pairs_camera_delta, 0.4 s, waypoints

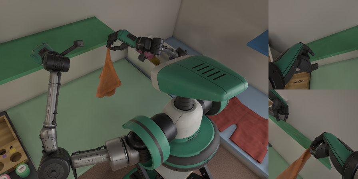R -110 -200 935, -73 26 63, -58 -73 -37, 1, tips 16 40 123, 21 56 125, 4 55 125, -12 51 122, -28 53 109. L -336 -119 816, -18 24 95, 69 72 -5, 20, tips 15 -23 124, 15 -71 125, 7 -44 74, -10 -41 66, -22 -39 59. Base. Camera 1015, 9 -68 -72

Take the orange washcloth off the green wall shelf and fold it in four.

R: position x=+0 y=+0 z=+0 grip=-1 thumb thumb_x=+0 thumb_y=+4 thumb_z=-1 index index_x=+0 index_y=-3 index_z=-1 middle middle_x=+0 middle_y=+0 middle_z=+0 ring ring_x=+0 ring_y=+0 ring_z=+0 little little_x=+0 little_y=+0 little_z=+0 | L: position x=+0 y=+0 z=+0 grip=+1 thumb thumb_x=+0 thumb_y=+0 thumb_z=+0 middle middle_x=+0 middle_y=+0 middle_z=+0 ring ring_x=+0 ring_y=+0 ring_z=+0 little little_x=+0 little_y=-1 little_z=-1 | base forward=+0 left=+0 turn_left=+0.0
